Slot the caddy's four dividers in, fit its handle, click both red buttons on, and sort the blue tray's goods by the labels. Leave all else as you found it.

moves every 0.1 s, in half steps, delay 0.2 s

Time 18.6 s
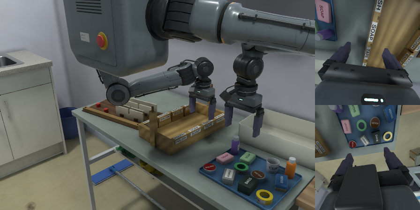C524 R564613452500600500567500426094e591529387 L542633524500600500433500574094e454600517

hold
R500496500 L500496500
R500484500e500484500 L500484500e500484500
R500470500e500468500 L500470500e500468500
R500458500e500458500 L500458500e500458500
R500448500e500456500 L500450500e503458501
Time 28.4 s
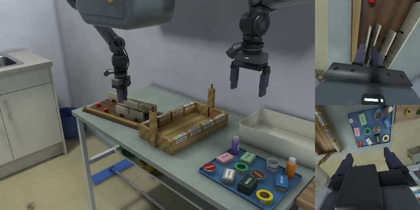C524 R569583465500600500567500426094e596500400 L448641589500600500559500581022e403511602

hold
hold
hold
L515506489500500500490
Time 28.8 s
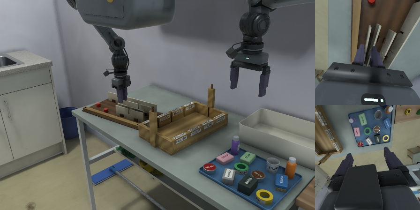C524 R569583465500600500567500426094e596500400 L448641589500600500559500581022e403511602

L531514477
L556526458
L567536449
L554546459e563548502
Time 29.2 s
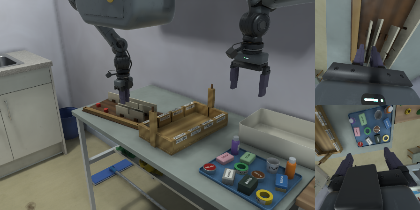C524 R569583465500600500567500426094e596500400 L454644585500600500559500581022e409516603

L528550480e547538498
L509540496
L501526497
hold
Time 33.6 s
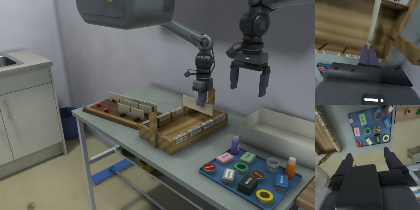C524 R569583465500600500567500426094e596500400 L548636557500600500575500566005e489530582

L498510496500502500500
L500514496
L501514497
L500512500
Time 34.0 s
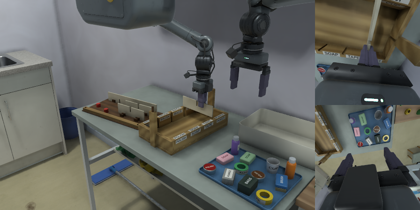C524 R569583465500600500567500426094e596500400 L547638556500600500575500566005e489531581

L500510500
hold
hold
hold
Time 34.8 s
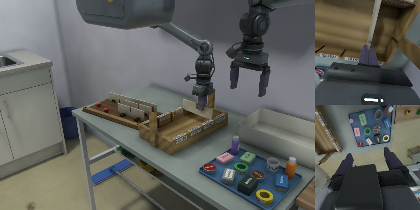C524 R569583465500600500567500426094e596500400 L548643556499600500575500566005e490533578

L499548498
L500534500
L500518500
hold
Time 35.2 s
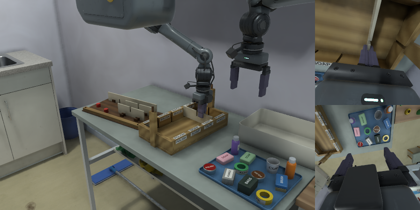C524 R569583465500600500567500426094e596500400 L548652556499600500575500566005e491538573

hold
hold
L500504500500500500510
hold
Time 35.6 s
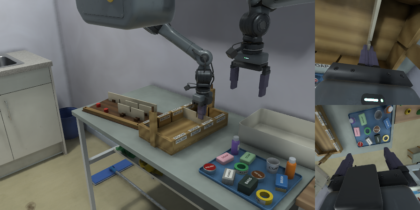C524 R569583465500600500567500426094e596500400 L548653556500600500575500566005e491538572

hold
hold
hold
hold
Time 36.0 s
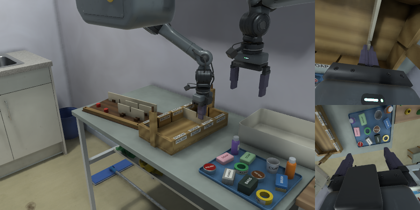C524 R569583465500600500567500426094e596500400 L548653556499600500575500566015e491538572

L500490500
L500474500
L491456504
L472440511500498500500
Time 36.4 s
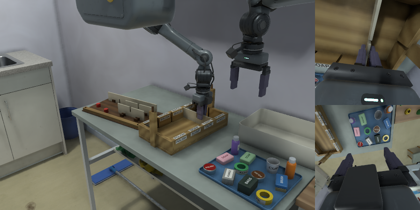C524 R569583465500600500567500426094e596500400 L547650556500600500575500566015e491537574

L447448523e454472570
L419476536500496500500e433482569
L400496540500494500507e418490565
L393502541498494501500
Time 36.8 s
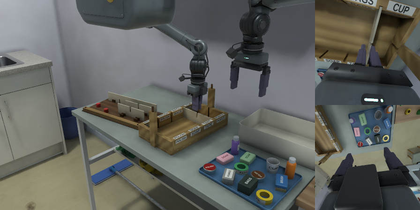C524 R569583465500600500567500426094e596500400 L537641561500600501574499567015e480532588

L398502541498494501500
L399500543500494500500
L398500541500494500500
L398500541500494500500
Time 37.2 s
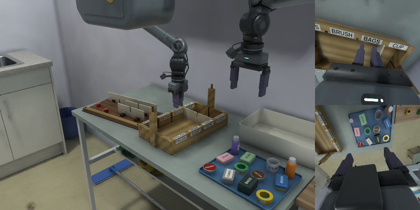C524 R569583465500600500567500426094e596500400 L514641570500600500571500571022e460530600

L398500541e409472527
L398502541498496501500
L399500543498494501500
L399500543500494500500
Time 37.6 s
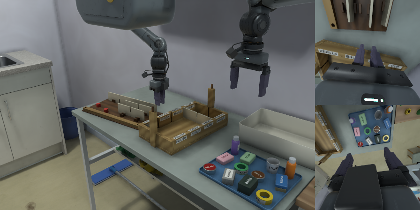C524 R569583465500600500567500426094e596500400 L491641579500600500568500573022e439524606

L399500543500494500500
L398500541500494500500
L400500540500494500500e420462494
L401500540500494500500e427462490
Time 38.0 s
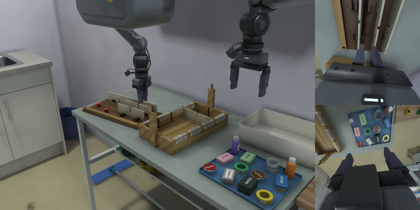C524 R569583465500600500567500426094e596500400 L469641588500600500565500576022e419517606

L418500536e438466489
L441500525500498500500
L469500514500498500500
L489500505
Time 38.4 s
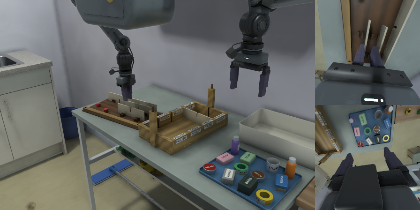C524 R569584465500600500567500426094e596500400 L451641595500600500562500578022e406511604

hold
hold
hold
L500500500
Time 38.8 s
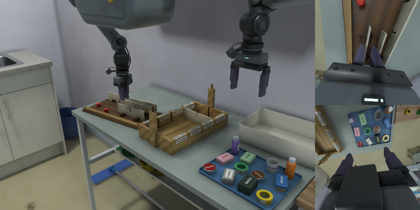C524 R569583465500600500567500426094e596500400 L449641596500600500562500579022e405510603

hold
hold
L515506489500500500492
L530514475
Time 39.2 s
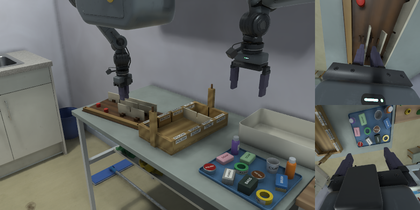C524 R569583465500600500567500426094e596500400 L449641596500600500562500579022e405510603

L553526457
L566536447
L553546457
L525552477e547540496
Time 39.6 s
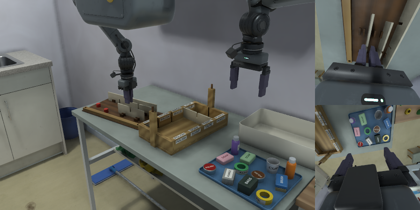C524 R569583465500600500567500426094e596500400 L460646588500600500562500578014e414518604

L506542493e530524497
L502524499
L500510500
hold
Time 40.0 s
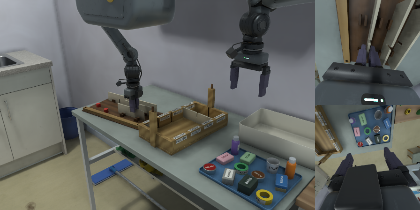C524 R569583465500600500567500426094e596500400 L463655585500600500562500579014e421524604

hold
L501500502500500500486
hold
hold
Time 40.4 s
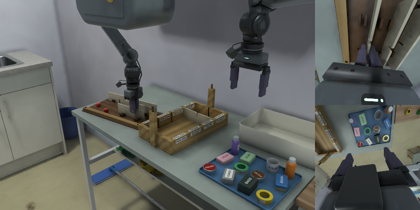C524 R569583465500600500567500426094e596500400 L463655585500600500562500579014e421524604

hold
hold
hold
hold
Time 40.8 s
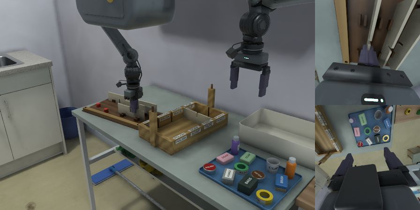C524 R569583465500600500567500426094e596500400 L463655585500600500562500579005e421524604

hold
L500482500
L500460500
L500432500
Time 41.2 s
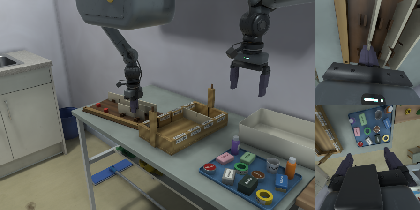C524 R569583465500600500567500426094e596500400 L463654585500600500562500579005e420524604

L502412499
L519410489
L541422474500502500500
L567452455500506500500e551500514
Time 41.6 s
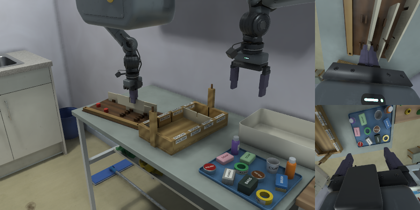C524 R569583465500600500567500426094e596500400 L464636584500600500562500579005e414515605

L586480444500508500500
L595496438498508501500
L596500435500508500500
L595502438500508500500
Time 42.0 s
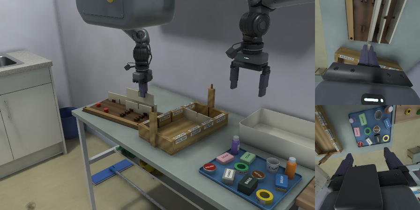C524 R569583465500600500567500426094e596500400 L482630573500600500566500575005e429518607

L595500438500508500500e612532480
L595500438500506500500e613526473
L595500438500506500500
L595498438500508500500
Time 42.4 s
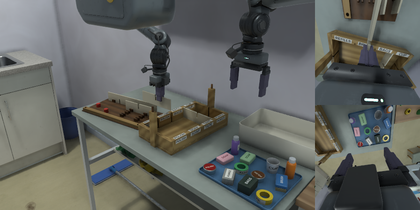C524 R569583465500600500567500426094e596500400 L503630559500600500570500571005e453526603

L593500439500508500500
L592504441500508500500
L581512447500506500500
L553524466
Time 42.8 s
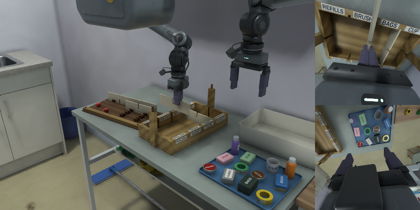C524 R569583465500600500567500426094e596500400 L523630546500600500574500567005e475531593

L520532486500502500500e522510476
L502522499
L501506502
hold
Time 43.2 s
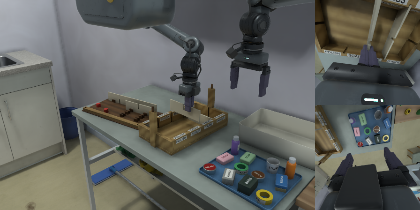C524 R569583465500600500567500426094e596500400 L530636541500600500575500566005e482533586

hold
hold
hold
hold
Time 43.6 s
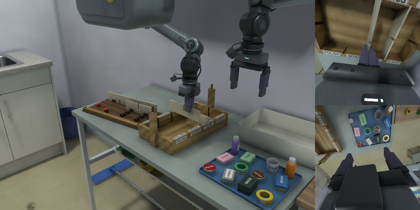C524 R569583465500600500567500426094e596500400 L530636541500600500575500566005e482533586

L502506499
L502510499
L502514499502500499500
L502514499
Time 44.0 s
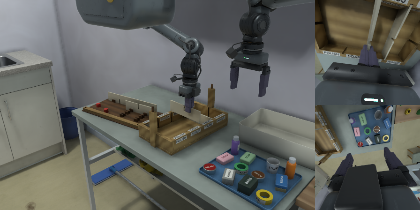C524 R569583465500600500567500426094e596500400 L530637541500600500575500566005e482534586

L500512500
L500510500
hold
hold
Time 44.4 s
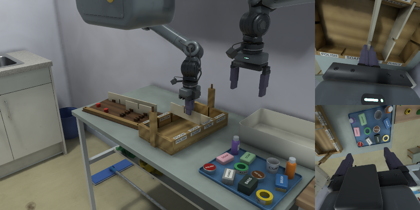C524 R569583465500600500567500426094e596500400 L531639541500600501575500566005e482535584

L500502500
hold
L500504500
L500516500
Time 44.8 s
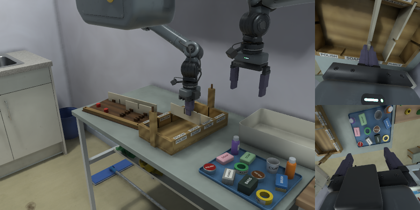C524 R569583465500600500567500426094e596500400 L531640541500600501575500566005e482535584

L500532500
L500546500
L500554500
L500546500
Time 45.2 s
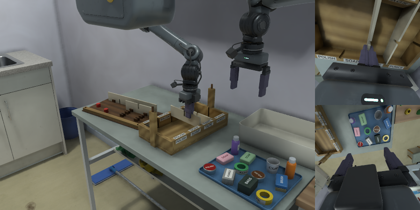C524 R569583465500600500567500426094e596500400 L531646541500600501575500566005e482538582

L500534500
L500518500
hold
hold
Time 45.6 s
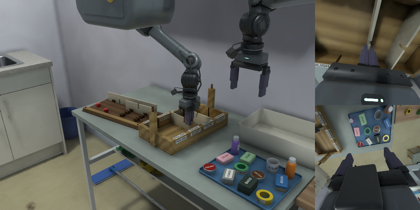C524 R569583465500600500567500426094e596500400 L531653541500600501575500566005e482541579

L500502500500500500510
hold
hold
hold
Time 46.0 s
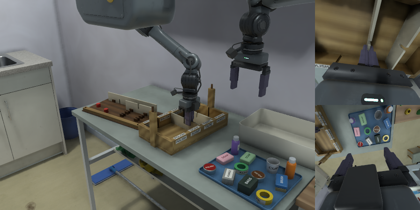C524 R569583465500600500567500426094e596500400 L531653541500600501575500566012e482541579

L501498502
L501482502
L499464503
L486448513e487472537
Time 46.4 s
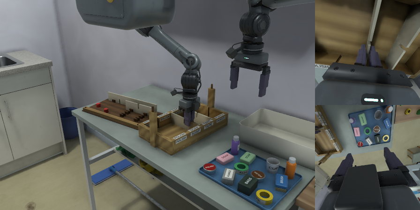C524 R569583465500600500567500426094e596500400 L531652541500600501575500566015e482541580

L467442529500498500500e471466551
L443462553500494500500e444472559
L426488568498492501507e424478560
L416500575498492501500e414478558
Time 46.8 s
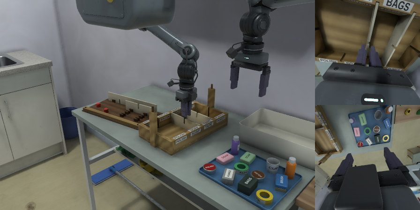C524 R569583465500600500567500426094e596500400 L524641548500600501574499567015e475534590

L416500575500492500500e411476551
L416500575500494500500e410474544
L416502575500494500500e410470538
L417500577500492500500
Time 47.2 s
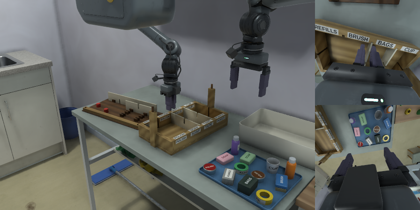C524 R569583465500600500567500426094e596500400 L505641564500600500570500571022e456529601

L416500575500492500500
L416500575500492500500
L416500575500492500500
L418500576500492500500e424464507
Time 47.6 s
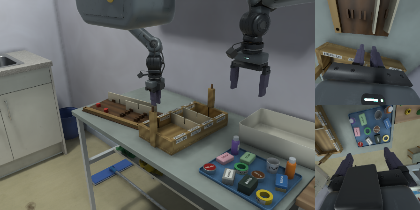C524 R569583465500600500567500426094e596500400 L487641581500600500566500575022e435522606

L418500576500494500500e431464504
L420500575500494500500e433468498
L422500570500492500500e440472495
L441500552500494500500
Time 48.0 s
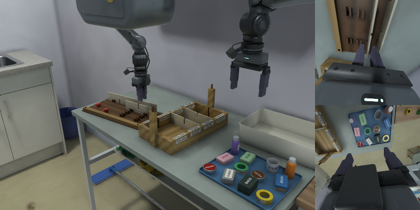C524 R569583465500600500567500426094e596500400 L469641597500600500562500579022e419515607

L463500535500496500500
L484500514
hold
L500500500
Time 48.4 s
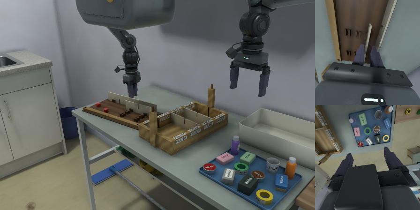C524 R569583465500600500567500426094e596500400 L459641605500600500559500581022e413512606

hold
hold
hold
hold
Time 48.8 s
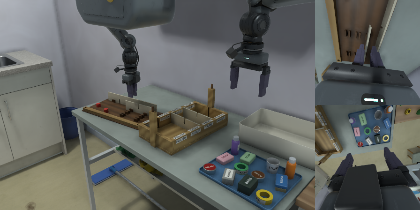C524 R569583465500600500567500426094e596500400 L459641605500600500559500581022e413512606

L513506490500500500492
L531514477
L556526458
L569536450
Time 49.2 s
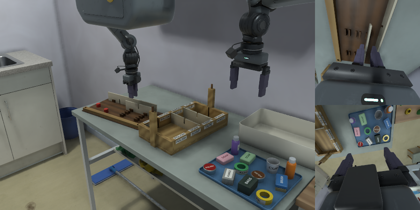C524 R569583465500600500567500426094e596500400 L463642603500600500559500581022e415514606

L552546460
L526550481
L506540495e531524494
L502524499
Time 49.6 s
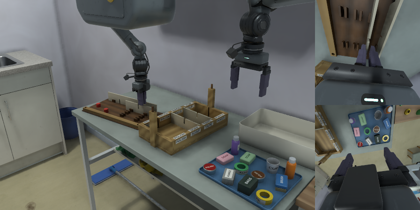C524 R569583465500600500567500426094e596500400 L473652595500600500559500581014e427523605

L501510502
hold
hold
L500500500500500500486
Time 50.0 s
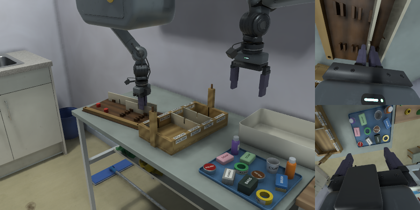C524 R569583465500600500567500426094e596500400 L473655595500600500559500581014e429525605

L500500500
hold
hold
hold
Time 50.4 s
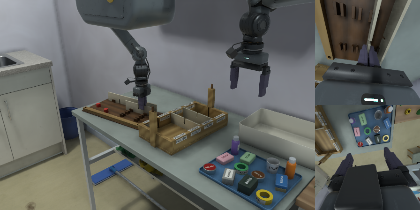C524 R569583465500600500567500426094e596500400 L473655595500600500559500581005e429525605

hold
L500482500
L500460500
L501434502
